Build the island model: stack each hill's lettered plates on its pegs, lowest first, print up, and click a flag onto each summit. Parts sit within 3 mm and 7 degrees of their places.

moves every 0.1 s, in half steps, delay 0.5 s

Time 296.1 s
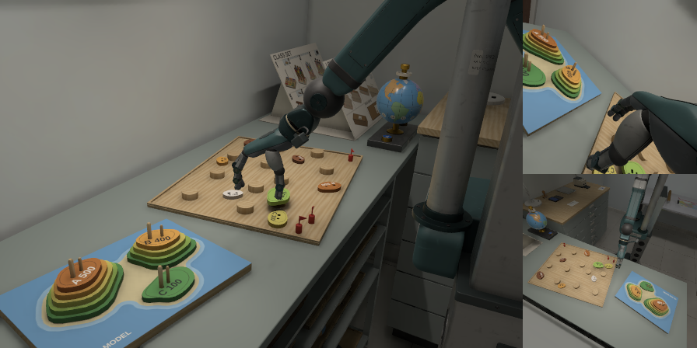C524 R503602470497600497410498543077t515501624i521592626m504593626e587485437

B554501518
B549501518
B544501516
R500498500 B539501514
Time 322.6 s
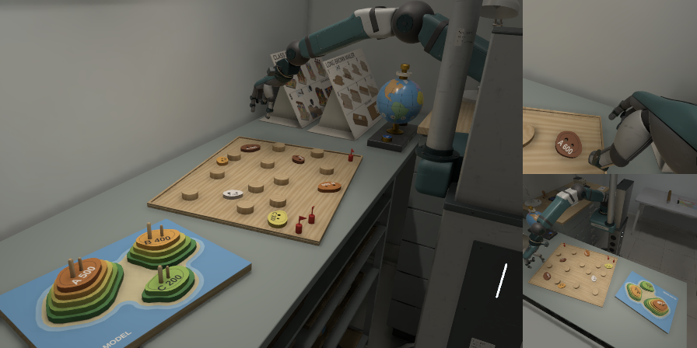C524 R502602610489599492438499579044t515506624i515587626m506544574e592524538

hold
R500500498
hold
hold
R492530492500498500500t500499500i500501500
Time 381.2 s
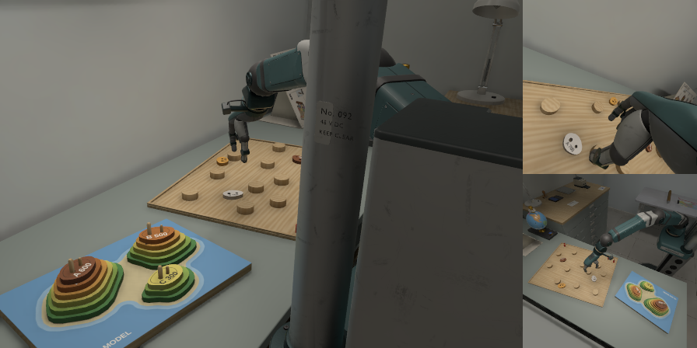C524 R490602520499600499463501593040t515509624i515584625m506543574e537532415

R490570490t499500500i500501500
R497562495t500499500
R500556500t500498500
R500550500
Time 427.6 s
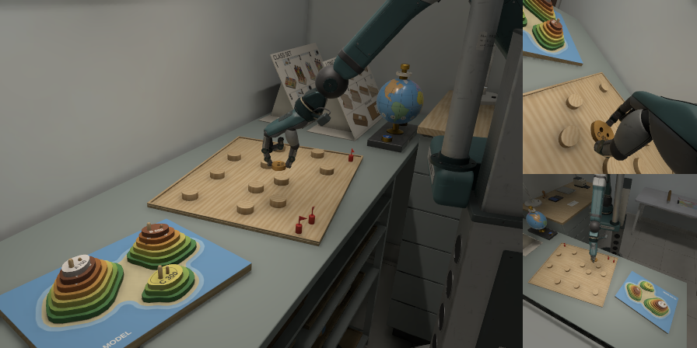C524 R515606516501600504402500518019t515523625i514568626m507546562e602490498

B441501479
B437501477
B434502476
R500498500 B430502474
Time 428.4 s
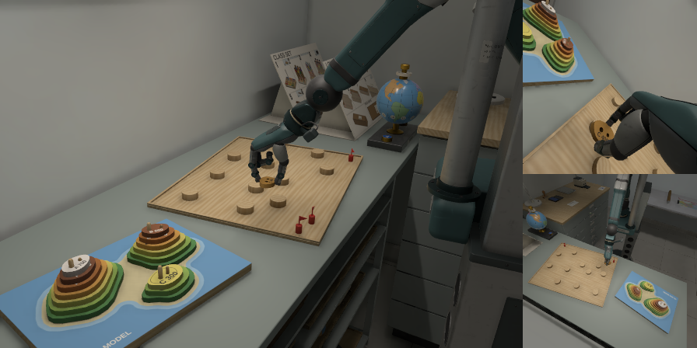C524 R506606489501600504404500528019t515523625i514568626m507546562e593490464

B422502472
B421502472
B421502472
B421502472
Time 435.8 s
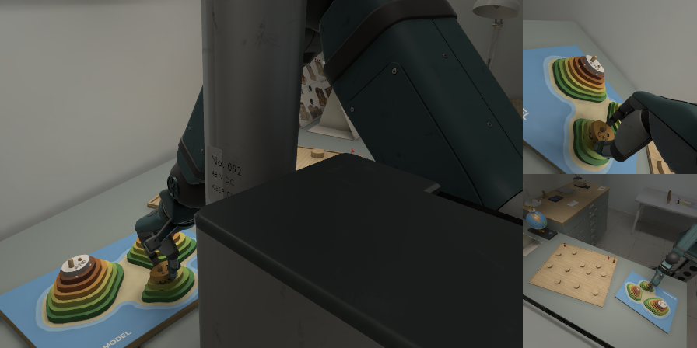C524 R461617418509599511425499567019t515523624i514568626m507546562e515498350

Rt500497500i500503500
Rt500495500i500505500
Rt501489500i501513499m500499505
Rt501493500i501509499
Rt501498500i501505499m499498508
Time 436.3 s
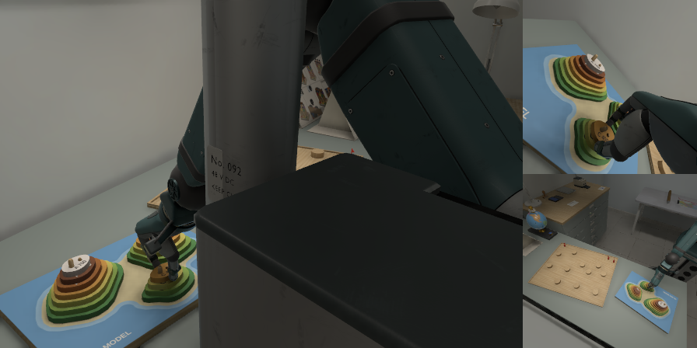C524 R461618418509599511426499567021t515522624i514569626m507546562e515498350

Rm499499507
Rt500502500i500499500
R502496501m500500504
R512474507499506504500
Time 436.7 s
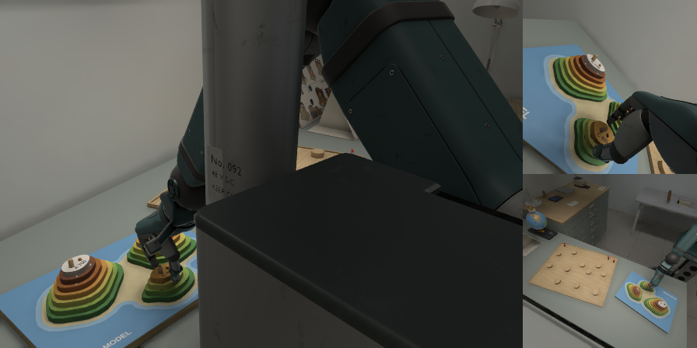C524 R461618418509599511425499567032t515514624i515578626m507545565e515498350

R527452518498518509500
R557454544497538521500
R588472570495558532500
R608486586494568538500
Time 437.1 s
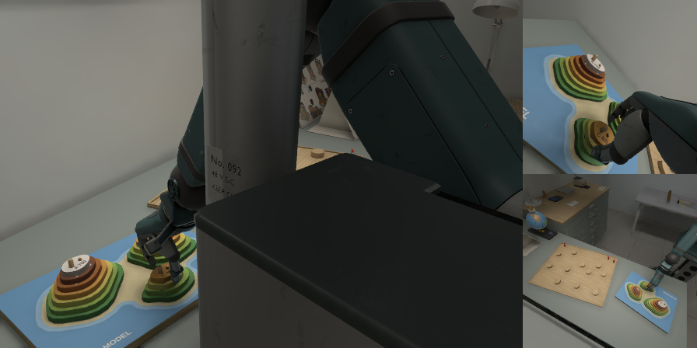C524 R461618418509599511425499567032t515514624i515580625m506543572e515498350

R616486586495570542500
R620486583498570544500
R623488580500568545500
R630490573502566545500
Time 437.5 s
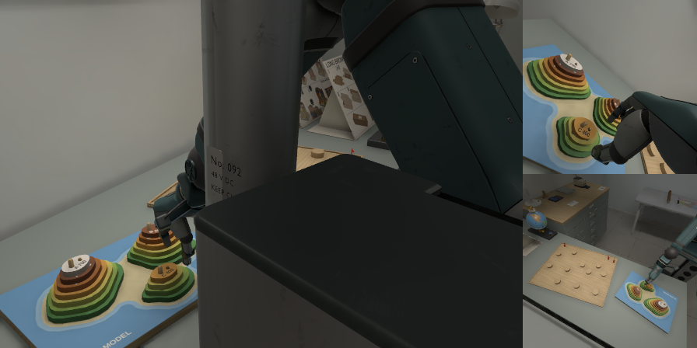C524 R469610424501600509440494579032t515515624i515579625m506543574e520494349

R633490562504564544500
R637490552506562546500
R638490548508560545500
R636492545510556545500
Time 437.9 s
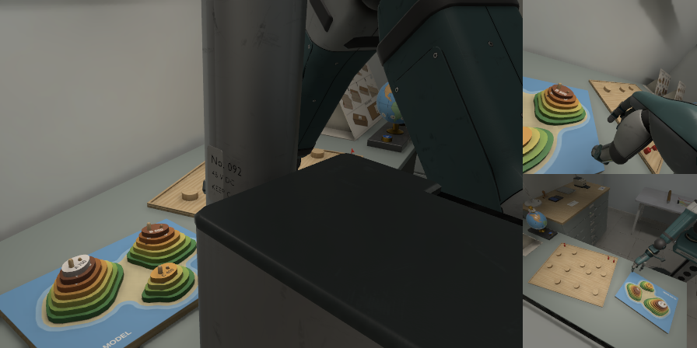C524 R490607441476596511488486598032t515515624i515579625m506543574e530494354

R627492543509552541500
R605494535510542535500
R578496525508530525500
R546498514505516513500
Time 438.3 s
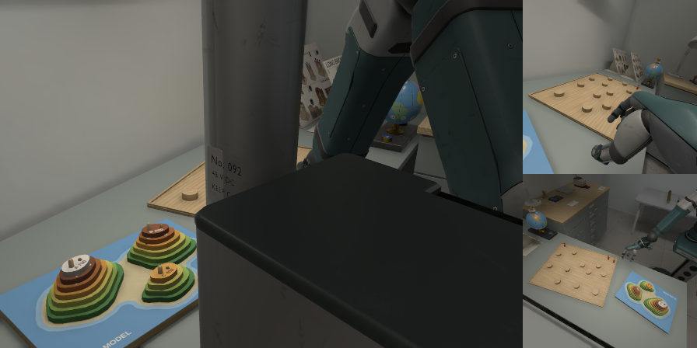C524 R515604454455584529536488593032t515515624i515579625m506543574e539495358

hold
hold
R502502500500500500500
hold
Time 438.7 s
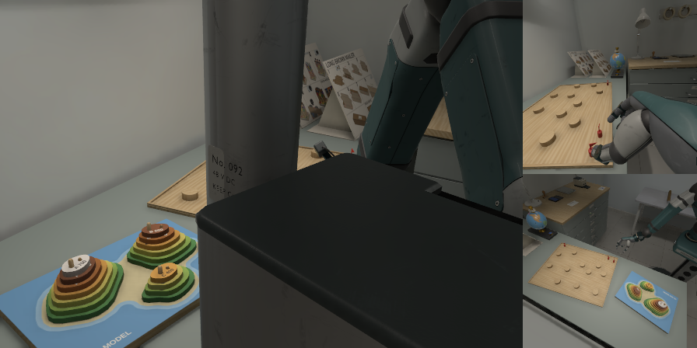C524 R536602463447568550566497575032t515515624i515579625m506543574e548498362

hold
hold
hold
hold
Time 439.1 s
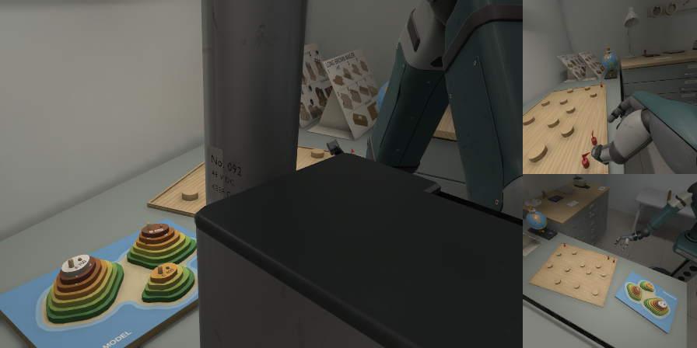C524 R540602465447566553570498572032t515515624i515579625m506543574e551499363

R480514513495494497500t500505500i500495500
R461532526492488492500
R444546540489482486500i500495500
R440552543488480484500t500504500i500496500
R450554532491484488500t500504499i500495499
R468554520494490491500t500502500i500498500
R484552510497494497500t500505499i501494499m500500499
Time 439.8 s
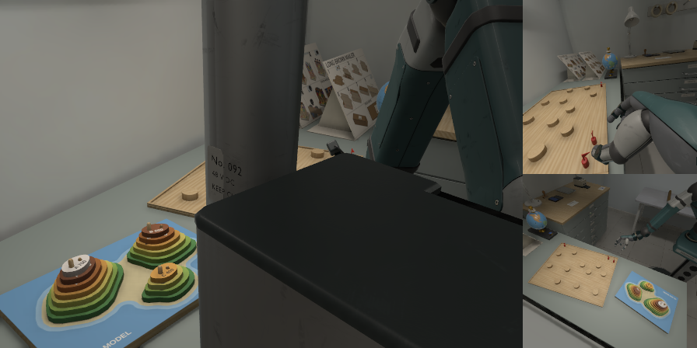C524 R539603465446567552569499573031t515515624i515578625m506543574e550499364

R493552504t500498500i500501500m500501500
R498550500500500500500t500507499i500493499m500500499
R502544500t499498501i499503501m500500501
R502528500
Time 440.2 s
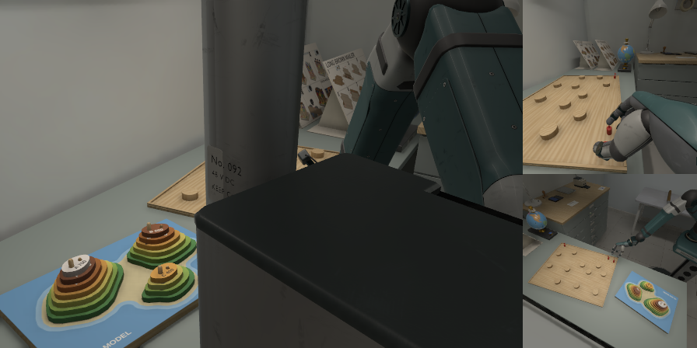C524 R528614473447575540559499581022t516521624i515572625m506543574e546508371

hold
hold
Rt499503501i500494500
Rt499504500
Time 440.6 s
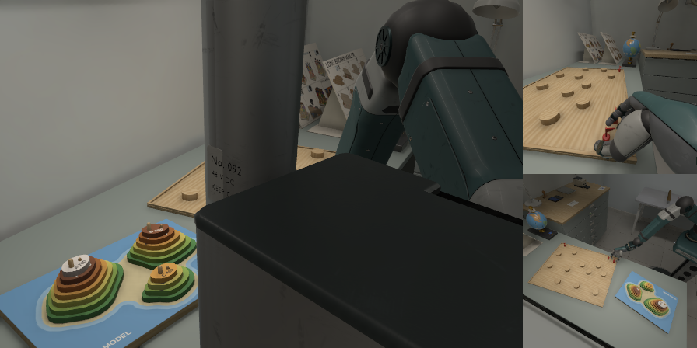C524 R526624474448577537557499582019t516523624i516569625m506544574e544516376

Rt499504500i500493500
Rt498506500i500493500
Rt498505500i500494500
Rt498505500i500493500
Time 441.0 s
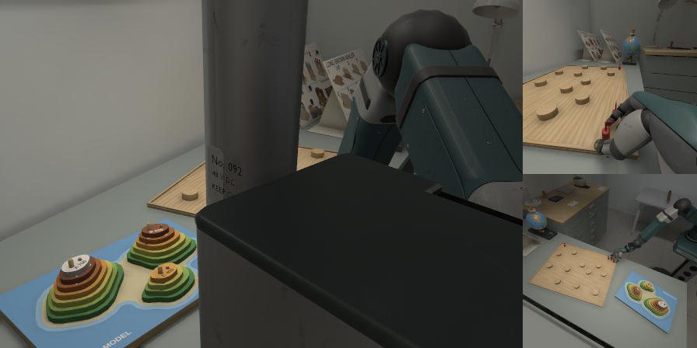C524 R526627474448577537557499582018t516524624i515572626m506543574e544518378

Rt499506499i501494499
Rt499505500
Rt500501499
Rt500505498i501494498m500500499
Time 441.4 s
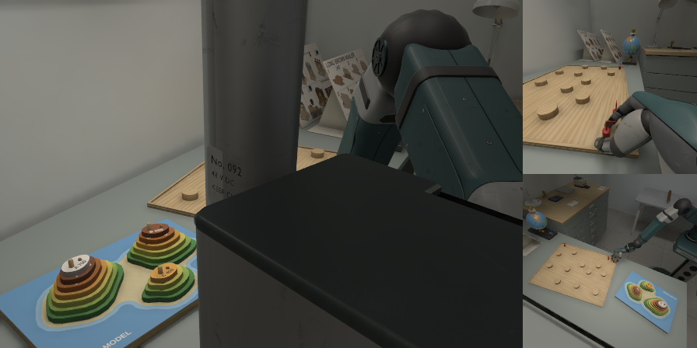C524 R526627474448577537557499582011t517528625i515563626m506543574e544518378

Rt501508497i501491497m500500497
hold
Rm500500497
Ri501493498m500500497
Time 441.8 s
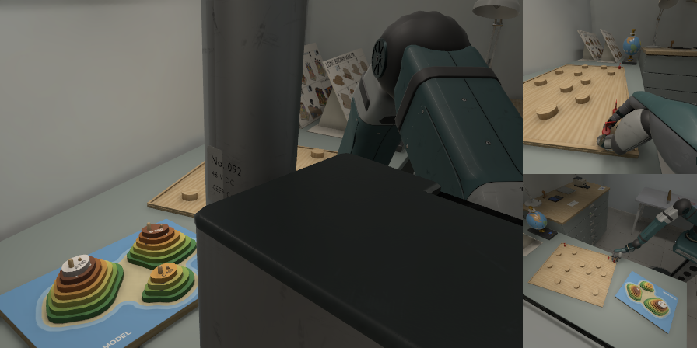C524 R526628474448577537557499582004t515532625i516558626m506543574e544519378

Rm500500497
R500496500m500500497
R498472499
R491448498500498500500m500500497
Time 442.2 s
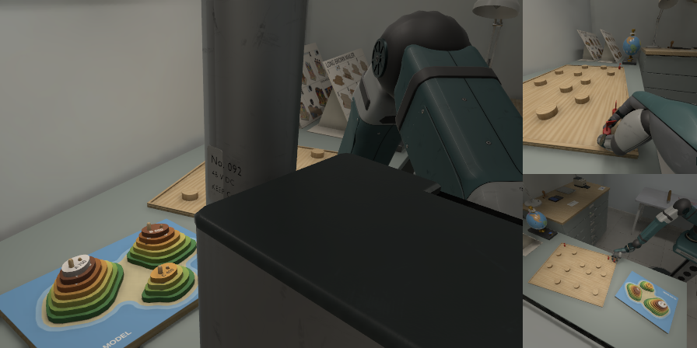C524 R526628474448577537557499582002t515533624i516557625m506544572e544519378

R469440491500494500500
R441450485500490500500
R407460478500484500500m500500497
R385468473500480500500
R372472468500478500500
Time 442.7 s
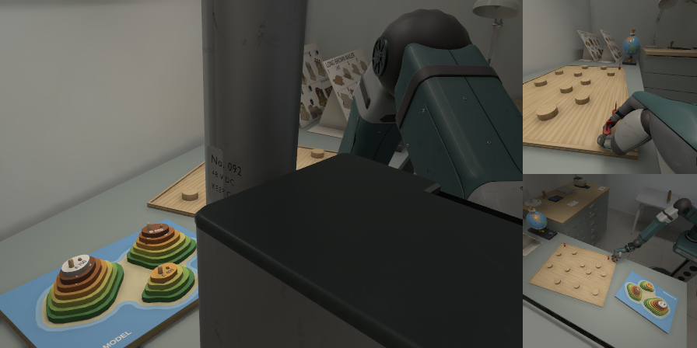C524 R526626474448577537557499582002t515533624i516557625m506544568e544517377

R369472467500478500500t501507498m500501498
R370472460500478500500
R370470454500478500500
R373472447500478500500
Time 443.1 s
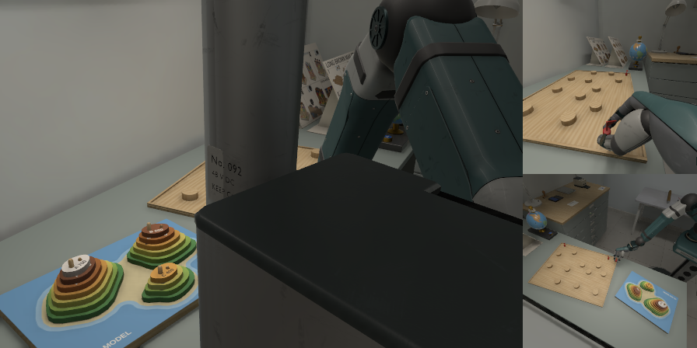C524 R515616471445577534551498586002t515533624i516557625m506544566e540510372

R376472442500478500500
R382472441500478500500
R390474443500480500500
R409478453498484500500
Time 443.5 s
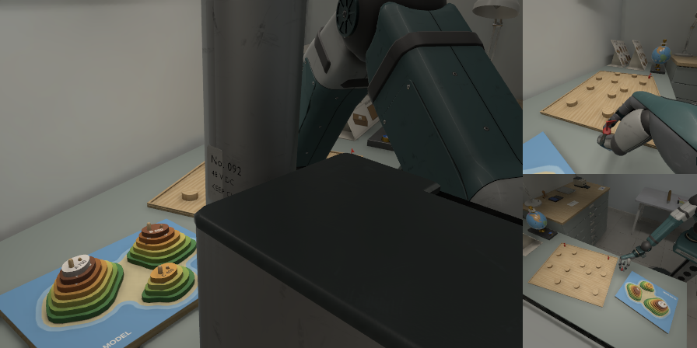C524 R489610464441577525537498593003t515533624i516557625m507545563e530506367

R432484464498488500500
R461492480
hold
hold
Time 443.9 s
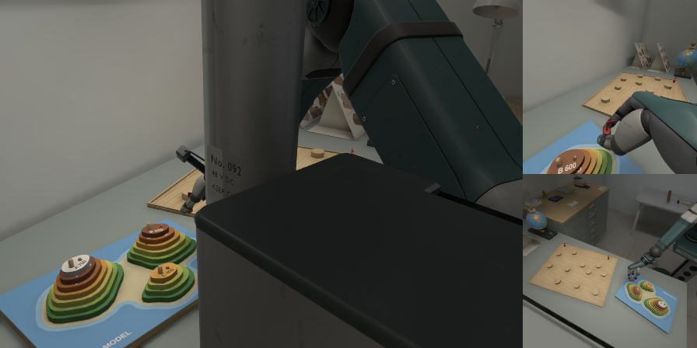C524 R465604452438577515522498597003t515533624i516557625m507545563e522503360

hold
hold
hold
hold
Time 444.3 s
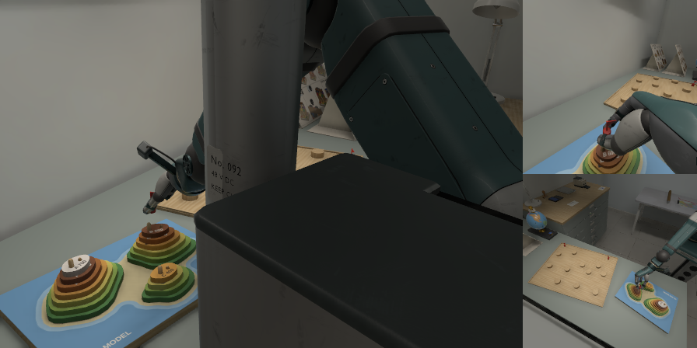C524 R451601445437577509513499599003t515533624i516557625m507545563e517502357

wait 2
R496512501489502496500
R493524504476506493500t502507499
R493530504478506493500
R497526503487504497500
R500524500
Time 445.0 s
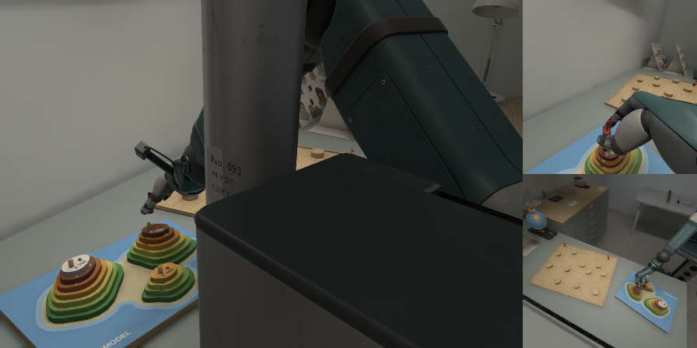C524 R450601444437577509513499599003t515533624i516557625m507545563e517502357

R500520500
R500512500t499504499i501495499
Rt499503499
R502500500t498498501i499505502m500499512
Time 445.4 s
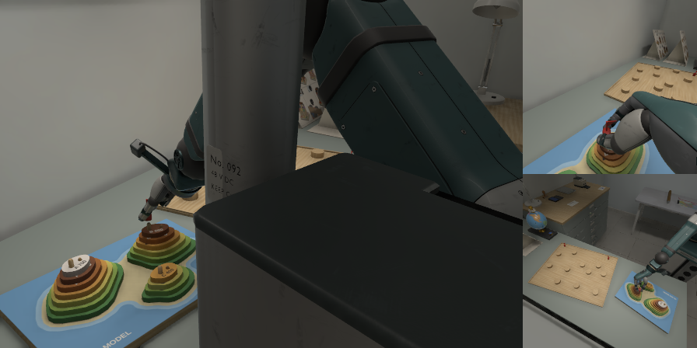C524 R449606445440580501516511598003t516533624i516557625m507545563e516505358

Rt498500500i499503501m500499510
Rm500499506
Rt499500500i500501500
Rt499497500i500505500
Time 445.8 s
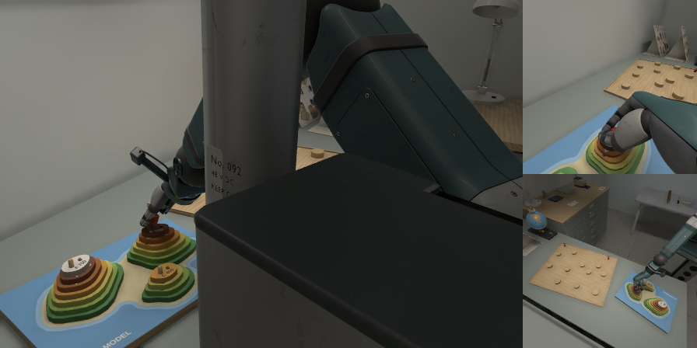C524 R449609445440580500517512598000t517539623i517550623m507545562e514507360

Rt499491501i499511501m500500502
Rt499489501i499513501
hold
Rm500500502
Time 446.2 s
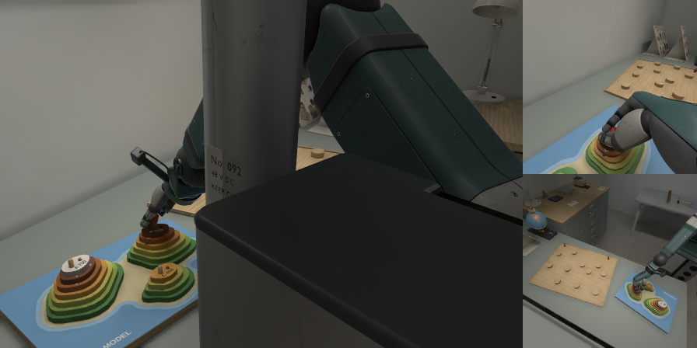C524 R449609445440580501517512598000t516538624i517553625m507544572e515507360

Ri499502500
hold
hold
hold
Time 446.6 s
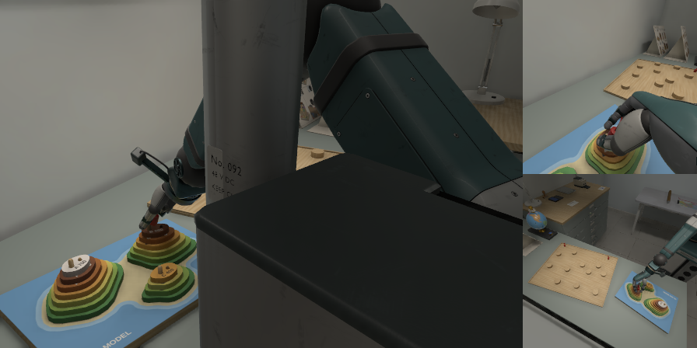C524 R449609445440580501517512598009t515529625i516564626m507543573e515507360

hold
hold
hold
hold
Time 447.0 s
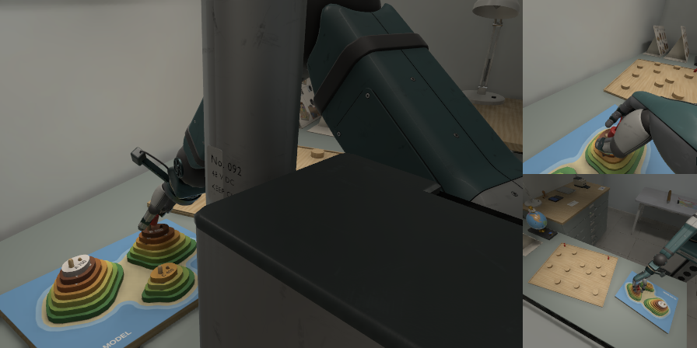C524 R449609445440580501517512598014t515527625i515567626m507543574e515507360

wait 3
R500498500504498499500
R502498500507494496500
R504498499511490493500
R505498497514486491500
R506498499518484490500
R506498499522482487500
R508498498524480486500
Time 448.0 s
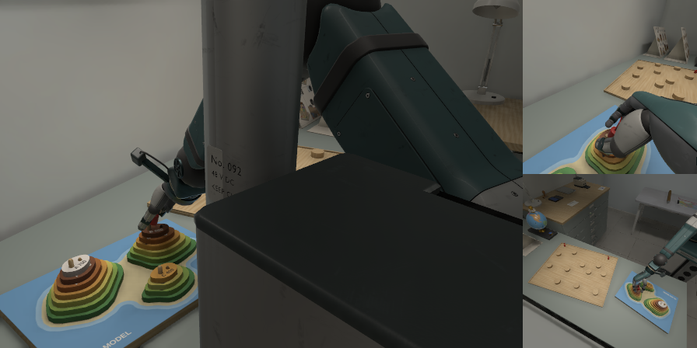C524 R449609445440580501516510598014t515527625i515567626m507543574e515507360

R508498498523480484500
R508498498520484487500
R506498499518486488500
R504498499514490491500
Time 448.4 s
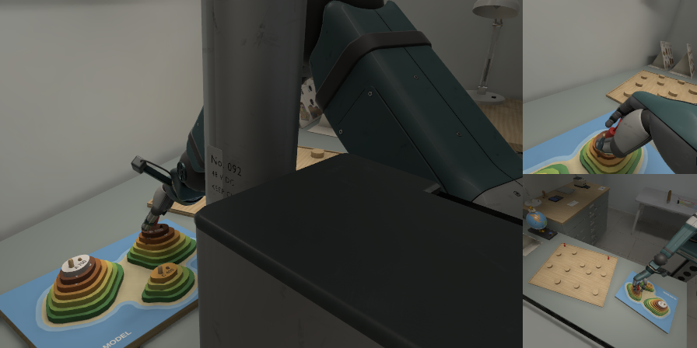C524 R451609445445583504506499600014t515527625i515567626m507543574e515506360

R502498500509492494500
hold
hold
hold
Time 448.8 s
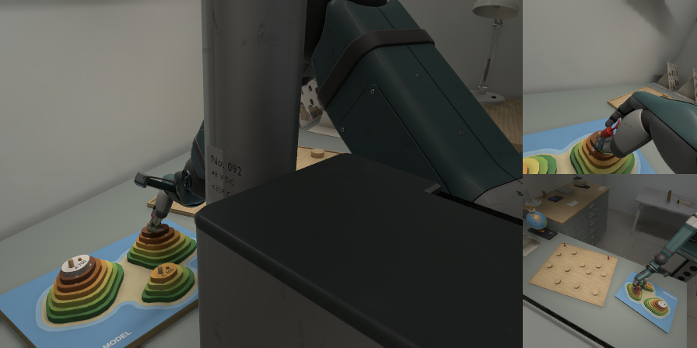C524 R452609445452587511492484598014t515527625i515567626m507543574e516506359

hold
hold
hold
hold
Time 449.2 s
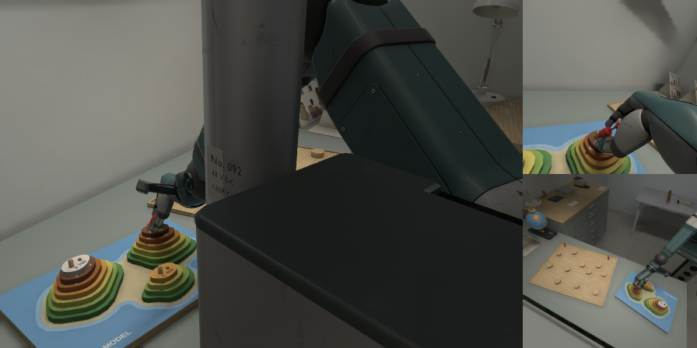C524 R453608445455588514487479597014t515527625i515567626m507543574e516506359

R501498498
hold
R501496498
R502496500502500500500
R502496500
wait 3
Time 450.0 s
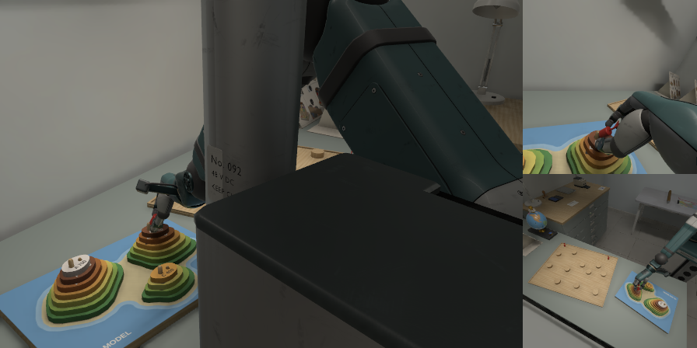C524 R453608444455588514487479597014t515527625i515567626m507543574e516505359

Rt500507500i501494500
hold
Ri501494500
Rt500506500i500494500
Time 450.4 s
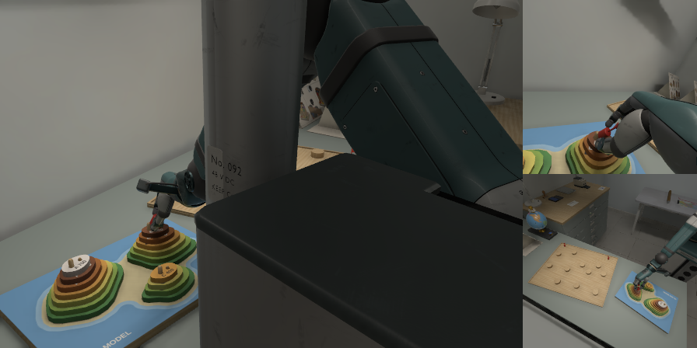C524 R453608444455588514487478597014t515527625i515567626m507543574e516505359

Rt500502499i500497499
Rt500505498i500495498m500500499
Rt500508497i501492497m500500497
Ri501493498
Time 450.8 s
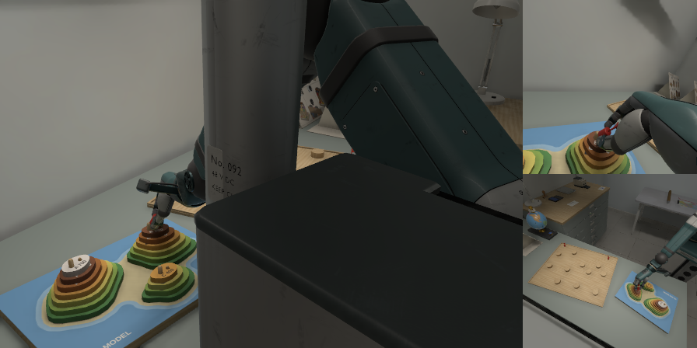C524 R453608444455588514487478597006t515532625i516562626m507543574e516505359

Rm500500497
Rm500500497
Rm500500497
Rm500500497
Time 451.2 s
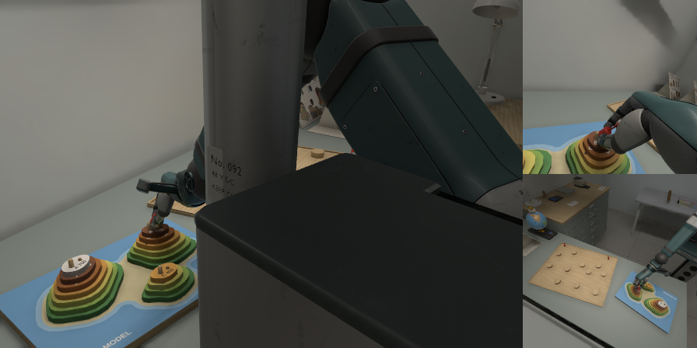C524 R453608444455588514487478597003t515534624i516559625m507543574e516505359

hold
R500496498500500498500m500500497
R500486498499498496500
R500484500498496492500m500500497
R498490500498494490500
R496496501498494490500m500500497
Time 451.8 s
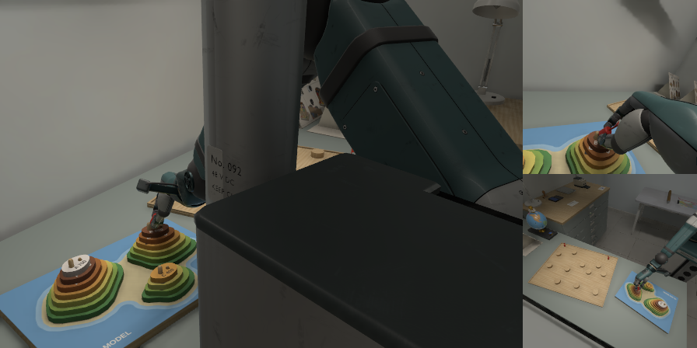C524 R453608444455588514487478597002t515534624i516559625m507544568e516505359

R496498499498492490500
R496498499499492488500
R496498501499492488500t501507498m500501499
R496500501498492490500
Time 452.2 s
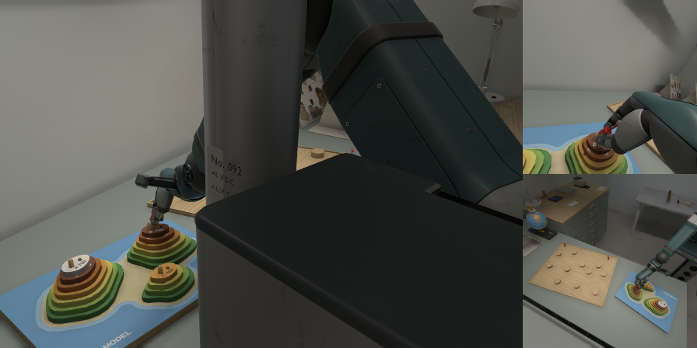C524 R453606444458590512484479597002t515534624i516559625m507544565e516504358

R494500499498492490500
R496500499498492490500
R496500499498492490500
R496500501498492490500
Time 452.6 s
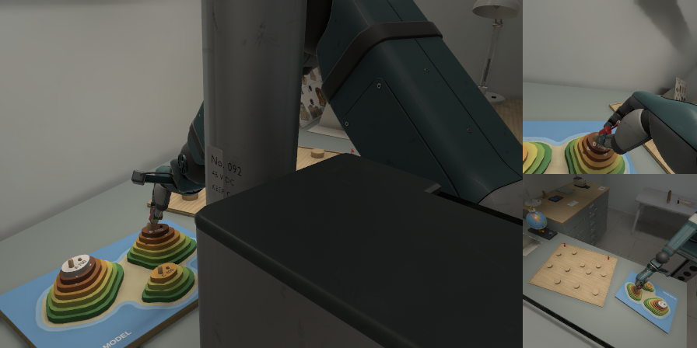C524 R453605444465593509478482596002t515534624i516559625m507544563e516504358

R496500499498492490500
R496500501498492490500
R496500501498492490500
R496500501498492490500
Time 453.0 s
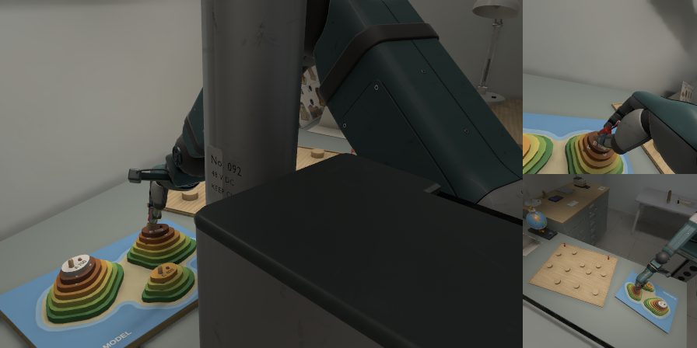C524 R452606444471596507471485595003t515534624i516559625m507545562e516504358

R496498499498492490500
R496498499498490490500
R496498501498490490500
R496500501498492490500
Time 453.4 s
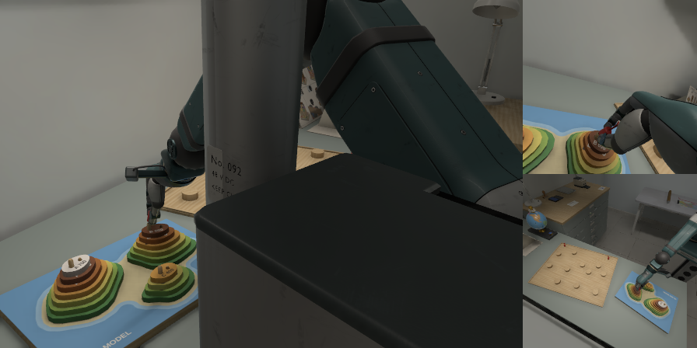C524 R451606444478597504465489593003t515534624i516559625m507545562e515505358

R496500501498492490500
R496500499498492490500
R496500499498490490500
R496500499498490492500
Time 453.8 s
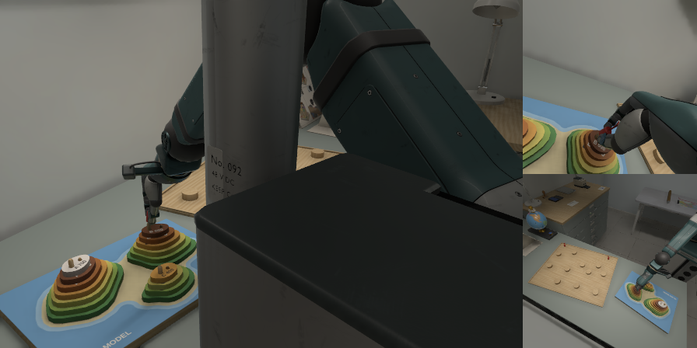C524 R451606444485599501459493591003t515534624i516559625m507545562e514506358

R496500501498492492500
R498500500499494494500
R498500500499496496500
R500500498
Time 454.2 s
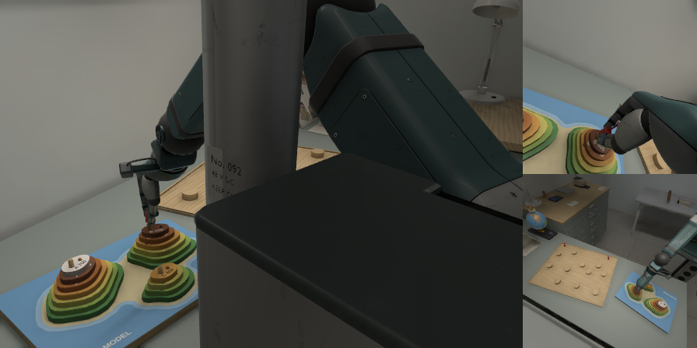C524 R450606444492600499453497588003t515534624i516559625m507545562e513507359

hold
hold
hold
hold
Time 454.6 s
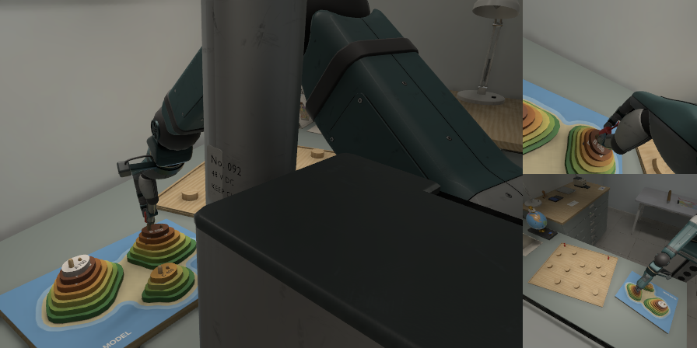C524 R450606444497600497448501586003t515534624i516559625m507545562e512508360

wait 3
R500504500
R500510502
R500514502
R500512502
R500506500
hold
hold
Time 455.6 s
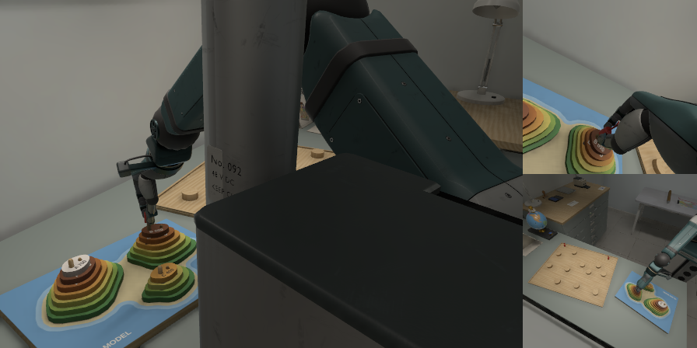C524 R450606444497600497448501585003t515534624i516559625m507545562e512509360

R500506500
R500510500
hold
R500504500
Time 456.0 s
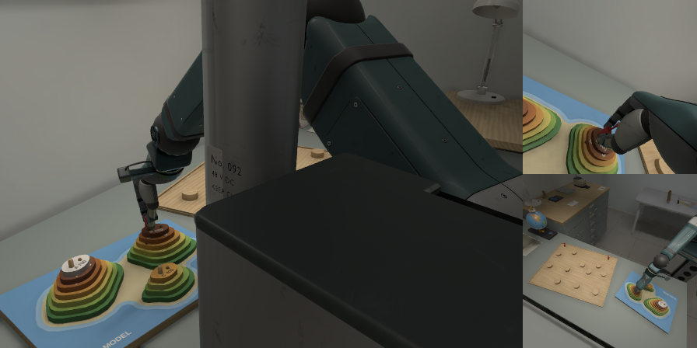C524 R449609444497600497448501585003t515534624i516559625m507545562e512510361

hold
hold
Rt500504499i500497499
Rt500499500i500500501
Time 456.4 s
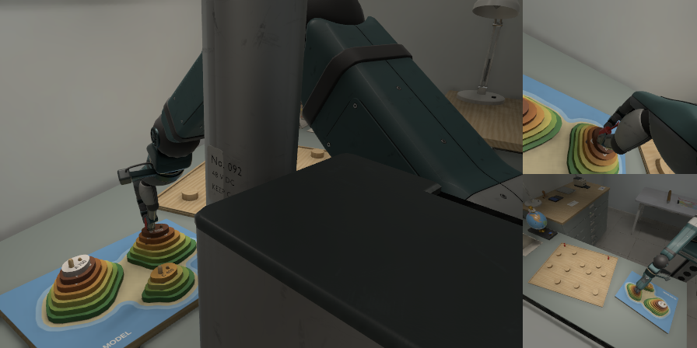C524 R449610444497600497448501585003t515534624i516559625m507545562e512511361

Rt500498500i500502500
Rt500496500i500504500
Rt500496500i500504499
Rm500500501
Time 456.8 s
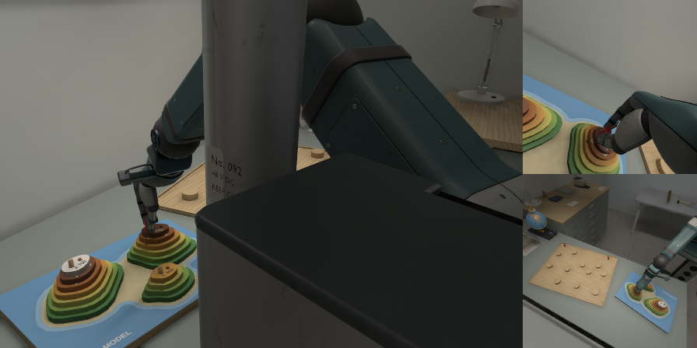C524 R449610444497600497448501585003t515534624i516558625m507545562e511511361

Ri499503500m500500502
Rm499499507
Rm499499505
Rm500498505
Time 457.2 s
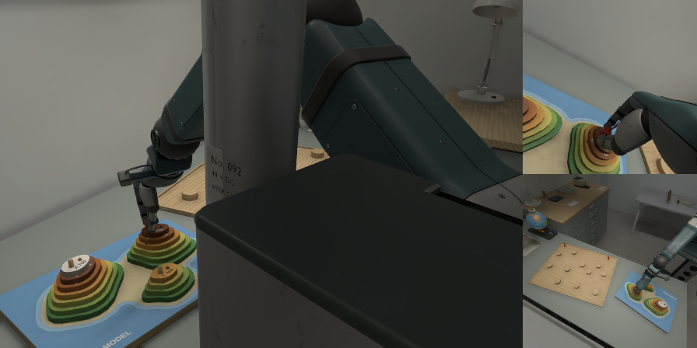C524 R449610444497600497448501585006t515532624i516560625m507545562e511511361

R500490500m500500505
R500474502m500500505
R500470502m500501504
R502480500
